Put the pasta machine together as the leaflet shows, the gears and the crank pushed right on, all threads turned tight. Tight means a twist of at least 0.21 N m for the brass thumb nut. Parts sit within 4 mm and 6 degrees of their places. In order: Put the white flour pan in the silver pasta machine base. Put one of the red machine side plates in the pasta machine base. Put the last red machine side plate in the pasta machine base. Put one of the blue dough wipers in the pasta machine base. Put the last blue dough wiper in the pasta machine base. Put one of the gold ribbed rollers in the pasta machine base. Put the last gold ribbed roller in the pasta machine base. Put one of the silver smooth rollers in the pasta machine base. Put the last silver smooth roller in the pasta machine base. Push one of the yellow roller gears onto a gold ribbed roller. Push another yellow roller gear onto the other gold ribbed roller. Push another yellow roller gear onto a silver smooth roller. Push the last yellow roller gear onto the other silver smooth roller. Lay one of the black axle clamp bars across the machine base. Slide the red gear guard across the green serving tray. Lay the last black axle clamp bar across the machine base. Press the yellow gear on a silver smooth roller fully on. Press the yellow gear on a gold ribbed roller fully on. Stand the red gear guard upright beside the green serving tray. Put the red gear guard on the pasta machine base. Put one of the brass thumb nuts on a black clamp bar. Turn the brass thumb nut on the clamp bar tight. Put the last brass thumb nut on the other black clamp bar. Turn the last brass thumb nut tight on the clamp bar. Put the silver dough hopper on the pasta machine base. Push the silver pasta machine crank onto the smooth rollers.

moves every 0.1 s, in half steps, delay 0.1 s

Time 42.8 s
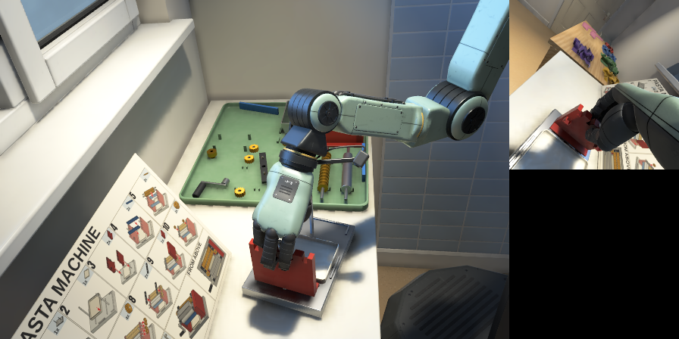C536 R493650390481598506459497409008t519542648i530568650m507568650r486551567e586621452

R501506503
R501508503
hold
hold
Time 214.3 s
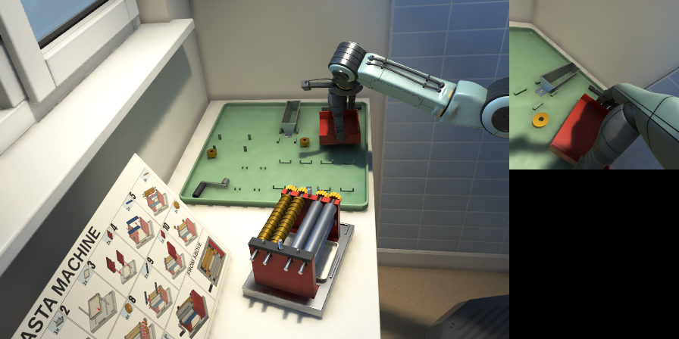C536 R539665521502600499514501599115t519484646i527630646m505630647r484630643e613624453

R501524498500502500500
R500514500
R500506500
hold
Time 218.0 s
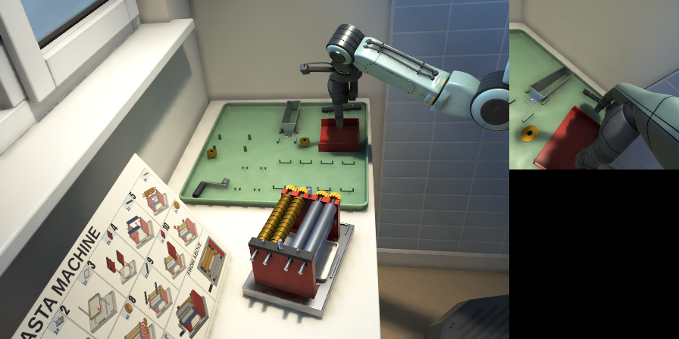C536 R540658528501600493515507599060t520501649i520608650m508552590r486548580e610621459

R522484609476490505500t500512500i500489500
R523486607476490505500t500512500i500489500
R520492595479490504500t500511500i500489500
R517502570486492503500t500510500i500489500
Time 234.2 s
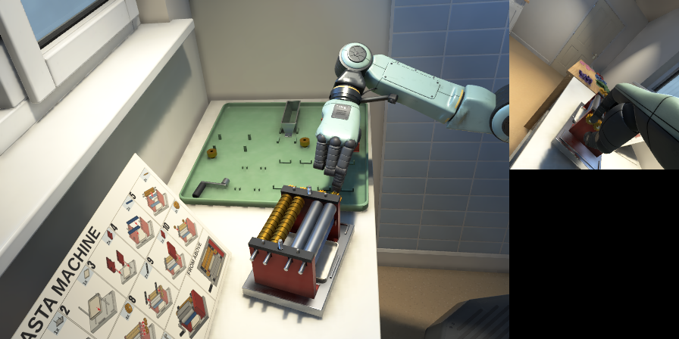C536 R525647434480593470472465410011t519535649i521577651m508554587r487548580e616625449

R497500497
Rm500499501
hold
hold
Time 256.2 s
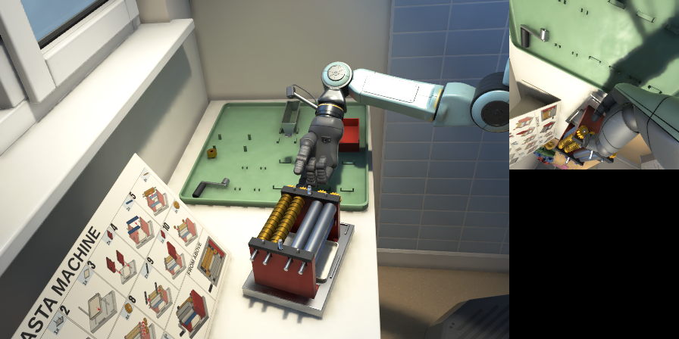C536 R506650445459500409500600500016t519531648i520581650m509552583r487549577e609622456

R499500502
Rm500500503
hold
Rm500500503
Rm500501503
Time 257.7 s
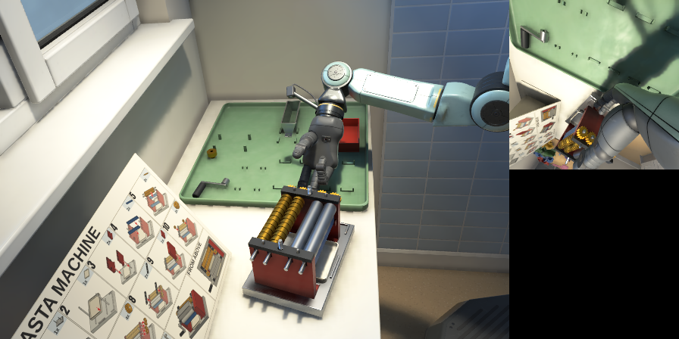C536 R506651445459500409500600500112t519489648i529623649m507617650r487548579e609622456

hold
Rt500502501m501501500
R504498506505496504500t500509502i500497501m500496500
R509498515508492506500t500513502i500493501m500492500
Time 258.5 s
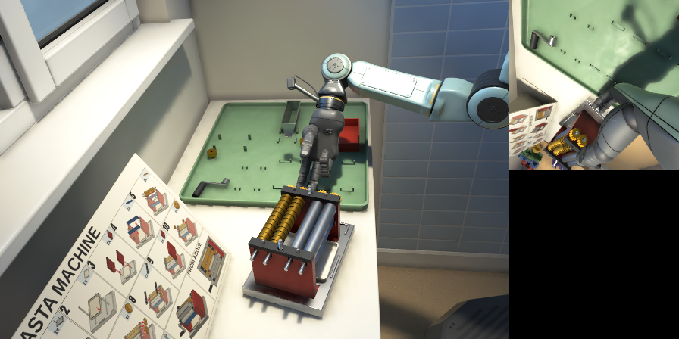C536 R510651451469509405492599512092t519503649i531614651m508615650r487548579e608621458

R531498556535468519500t500510500i500491500m500489500
R532500554536468517500t500511500i500490500m500489500
R532500554536468517500t500511500i500489500m500489500
R532500554535468519500t500509500i500490500m500489500
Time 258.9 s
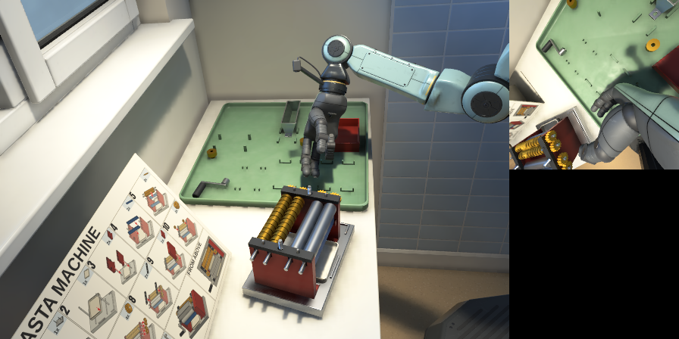C536 R517651464489532406474591533068t519514649i531602650m508601650r487548579e607620462

R532498554535468519500t500509500i500490500m500489500
R533500552534468518500t500508500i500489500m500489500
R533500552534468518500t500509500i500489500m500489500
R535500551536468517500t500509500i500489500m500489500
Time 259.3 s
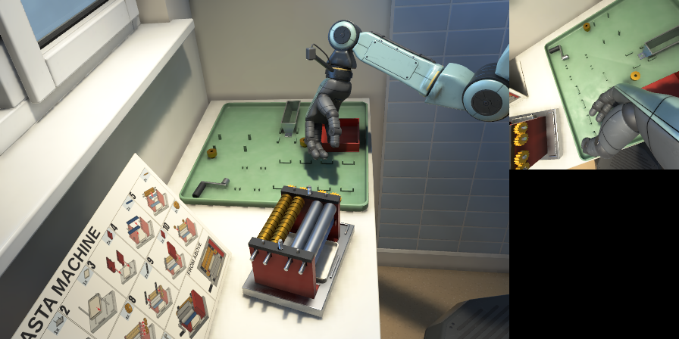C536 R525652477504555417452574547044t519525649i531589650m508587650r487548579e609620463

R535500551536470517500t500510500i500489500m500495500
R535502551535470519500t500505500i500494500m500495500
R536502549534468518500t500504500i500495500m500496500
R536502549534468518500t500500499m500499500
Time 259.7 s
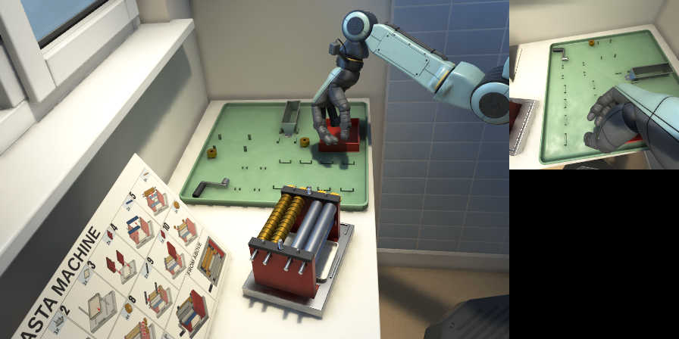C536 R533653490512577437431552550022t519536649i531576650m508577650r487548579e614622462

R536502549535468519500t501506499i500495499m500497499r500500499
R538504550536468517500t500502500i500499500m500499500r500500501
R538502550536468517500t500504499i500497499m500497499r500501500
R538504550534470518500t500499500i500501500m500500501r500500501
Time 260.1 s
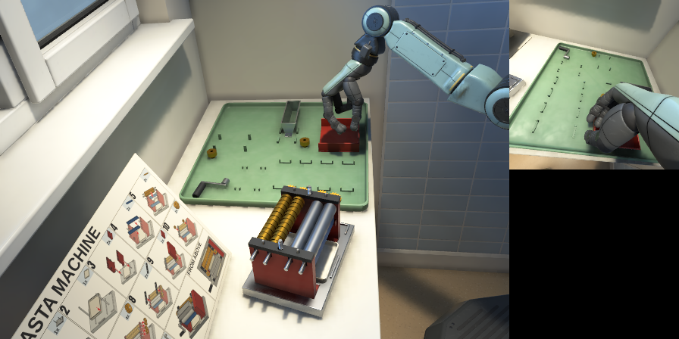C536 R541655502513592464414528542014t520539648i531572650m508574649r487548579e621625459

R537506547532470517500i500501500m500501500
R536508545533472516500
R529516536527478513500t500499501
R521522524518484509500
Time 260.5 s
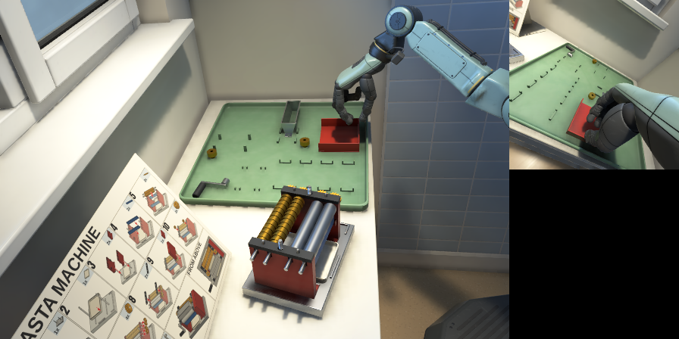C536 R549656514505599491404507525015t520539648i531573650m508574650r487548580e629627455

R512520513511490505500
R504516506
hold
R498502499
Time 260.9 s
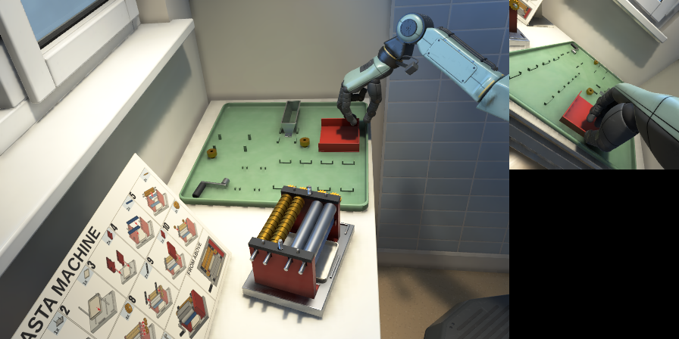C536 R552660518500600500402500517016t520538649i531573650m508574650r487548580e633628453

hold
R500500500
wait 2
R500512500
R500526500
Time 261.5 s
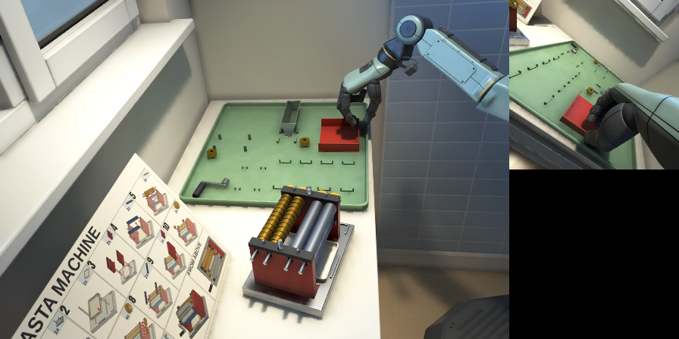C536 R552660518501600500402501518016t520538649i531573650m508574650r487548580e633628453

R502540501
R502548501t500503500i500498500m500499500
R500538500t500506500i500495500m500496500
R500520500501500503500
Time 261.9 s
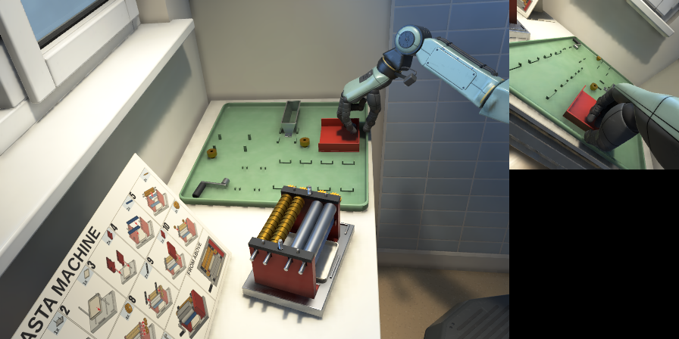C536 R552669518501600500402501518016t520539649i531573650m508574650r487548580e634628452

Rt500506500i500495500m500495500
R497522501500500500500t500507499i500495500m500495500
R497522501t500508499i500500499m500495500
Rt499509499i500501500m500495500
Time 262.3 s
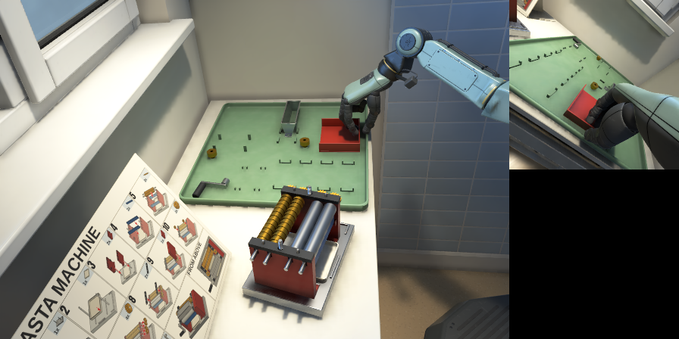C536 R552668518500600500402500518008t520540650i531567650m508568650r487548580e634628452

Rt499509499i500502500m500495500
Rt499508498i500499500m500499499
R497516501t501518494i499493498m500495497r500501497
R497506501t502530488i497487495m499491494r500500496
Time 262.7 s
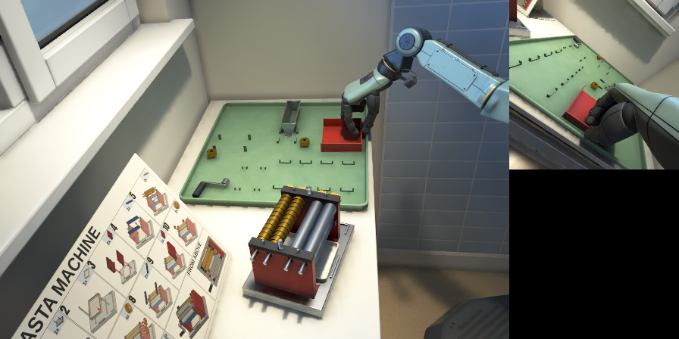C536 R552668518501600500402501518005t520542650i531568650m508563650r487548580e634628452

R496484500t504538482i496482493m499484491
R498454499t504535484r500500497
R501434498m500483491r500500497
R503432499r500500497
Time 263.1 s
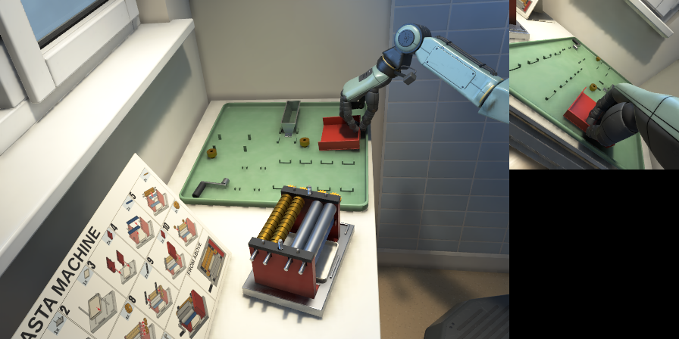C536 R552665519500600500402500518000t519548648i529564649m505563649r487548576e633628452

R500446500i497482492r500500497
R499464502r500501497
R499482502
R500494500t503533485r500501497
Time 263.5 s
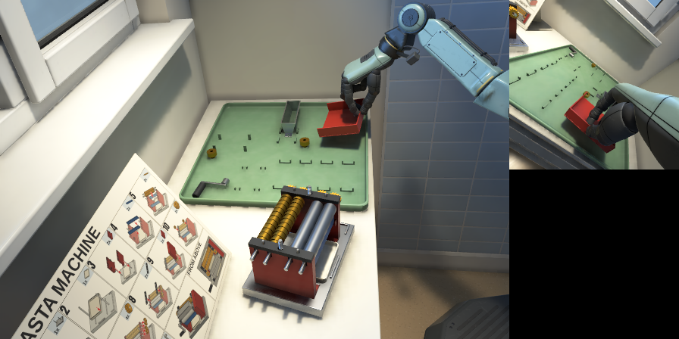C536 R552653518500600501402500518000t520548649i529566650m502562648r487549572e632628455

hold
hold
R497510503500494506500i498481491r499501498
R494522508499486513500
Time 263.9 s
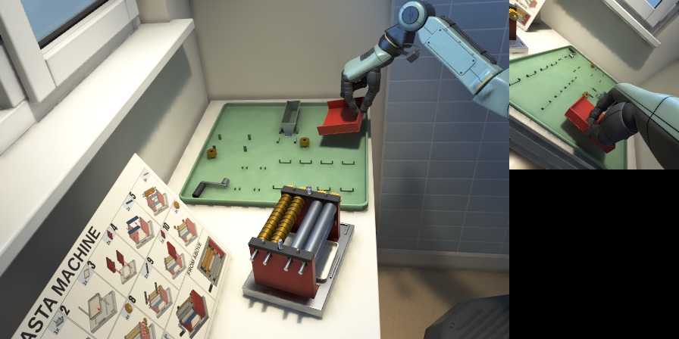C536 R552652518500600500402500518000t520548649i529566650m502562648r487550569e631627455

R493536517498476521500
R492544520498470525500t501534484m504484491r500501500
R492544519499474523500
R493540512499482517500
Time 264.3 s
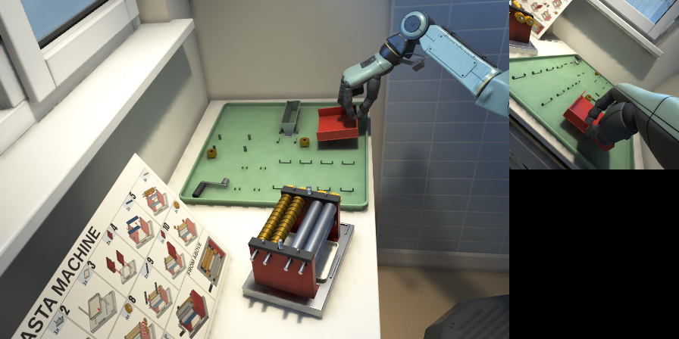C536 R550660521487599498401487501000t521548649i532564650m504562649r486551567e632627457

R495532507500492511500m499485492
R499524502500498504500
R503514499
R501506498
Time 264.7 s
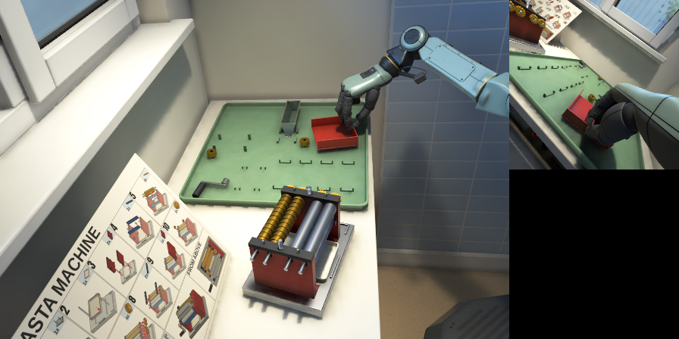C536 R548667523479598496403478493000t521548649i532564649m509563650r486551568e632627459

hold
hold
hold
R500502500t499517494i497491497m498492496
Rt501500500i500499500m500499500
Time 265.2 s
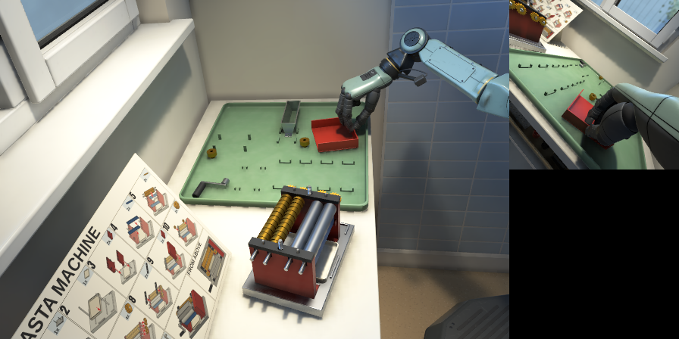C536 R548668523479598496403479493000t521548649i532564649m510563650r486551568e633627459

Rt500499500i500501500m500501500
R500498500
Rt499500499i500501499m500501499
Rm500501499
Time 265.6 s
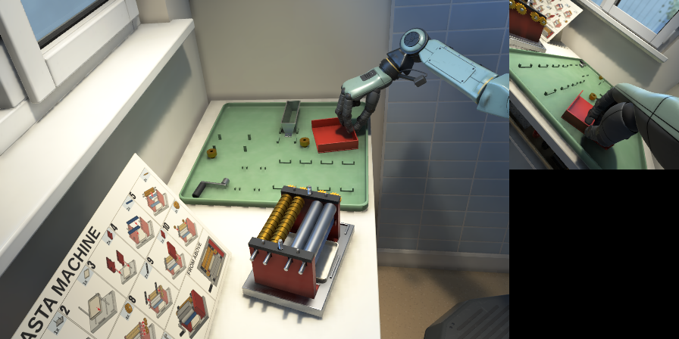C536 R548668523479598496403478493001t521545649i532566650m509565650r486551568e633627459

R502496501t500496500i500505500m500505500r500500501
R502492501499502497500t499492499i499509500m500509500r500498505
R498488499501506492500t499493500i499507501m499508501r500499506
R496486498502510484500t499497500m499504500r500499506
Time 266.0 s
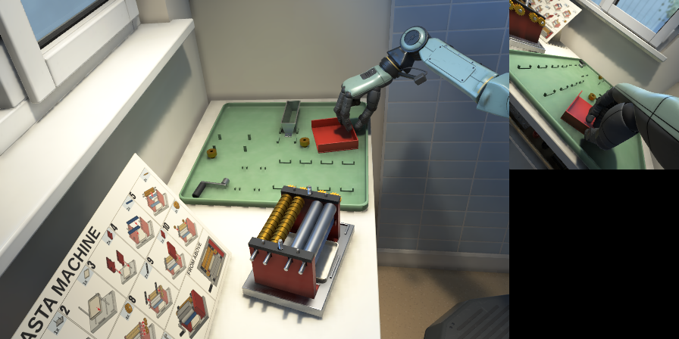C536 R548667523481598497402481495015t520538648i532573649m509573650r486550572e632627459

R494486498503516477500m499501500r500499506
R492486499504520476500r500499505
R494490500501516481500r500499504
R496494500500510489500
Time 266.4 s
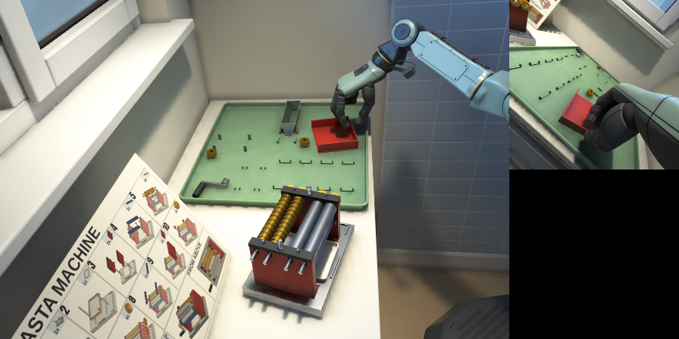C536 R548664523496600500400496506017t520538649i531574650m508574650r486549578e630627458

R497498501500504494500
Ri499500500
hold
hold
hold
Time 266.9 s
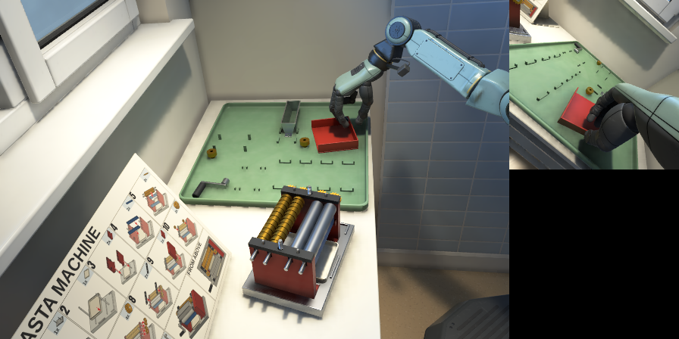C536 R547664523500600500400500509017t520538649i531574650m508574650r486549579e629626459

R503504499500492500500
R505510498500484500500
R505522498501484498500
R505532498501486498500t500502500i500498500m500498500
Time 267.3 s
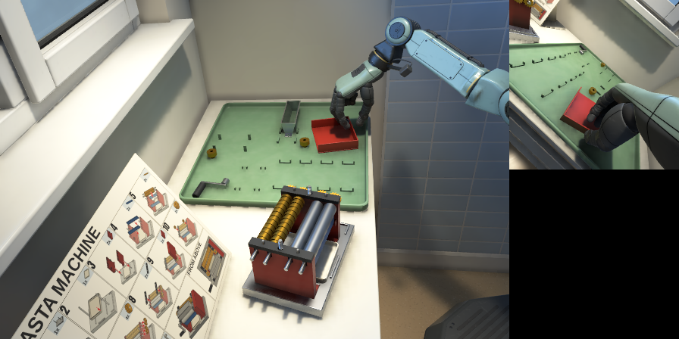C536 R548666523500600500400500501017t520538649i530574650m508574650r486549579e628626460

R503526499t500505500i500494500m500495500
R502516501t500505500
R500508500t500505500i500494500m500495500
Rt499505500i500494500m500495500
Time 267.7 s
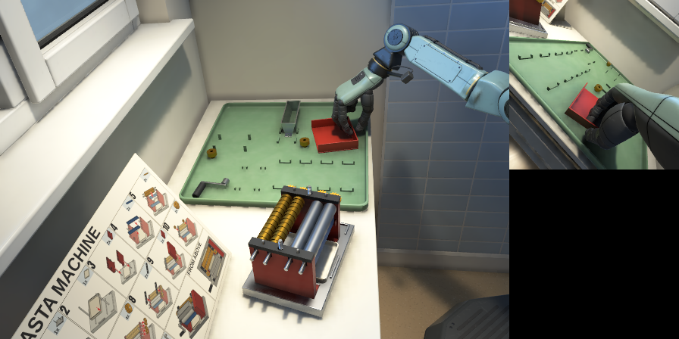C536 R549671523501600500400501497007t520543649i530569650m508569650r486549579e628626460

Rt499505500i500499500m500495500
Rt500505500i500501499m500495500
Rt501506498i499495498m500497498
Rt502519492i498488496m499492495r500500498
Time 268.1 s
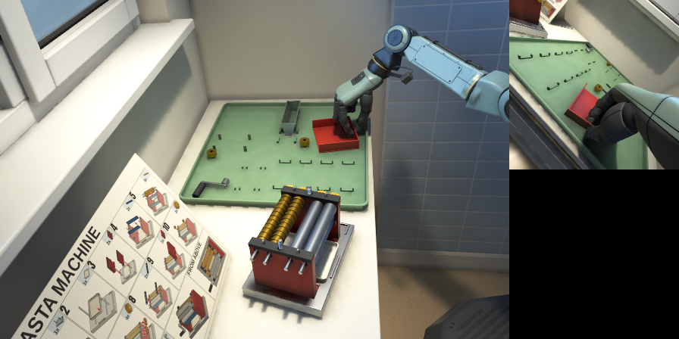C536 R549671523501600500400501497001t519546649i531567650m509565651r486549579e628626460

R500496500t504530486i497483494m498486492r500500496
R500484500t504533484i496483493m498484491
R500464500t504533484i496483493r500500497
R500446500r500500497
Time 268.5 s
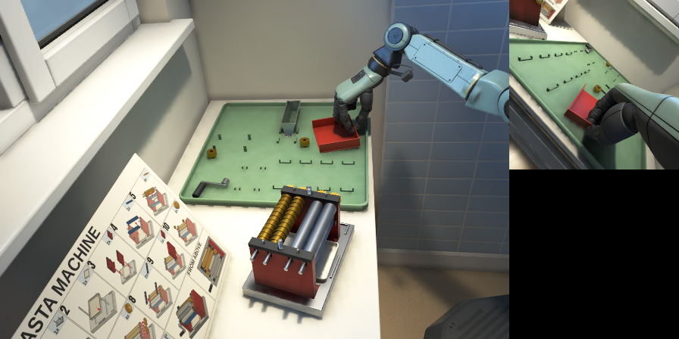C536 R549668523501600500400501497000t519548648i530564650m507564649r486549576e628626460

R500436500r500501497
R500436500t505531485i497482492r500501497
R500446500r500501497
R500464500
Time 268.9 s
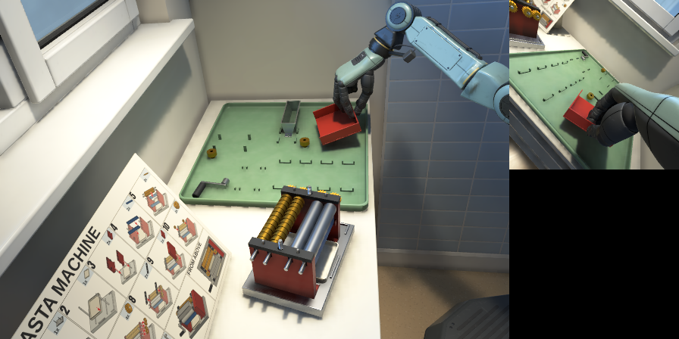C536 R549655523501600501400501497000t519549648i531565650m507565650r486550572e627625462

R500482500r500501497
hold
hold
Ri495481492r500501498
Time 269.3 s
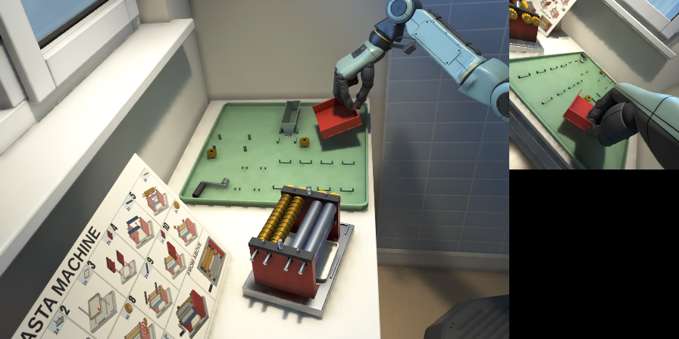C536 R549652523501600500400501497000t519549648i532564650m507565650r486551569e626625464

R498498499500498500500
R493496497503496497500
R483490495507494492500
R466484488513488484500
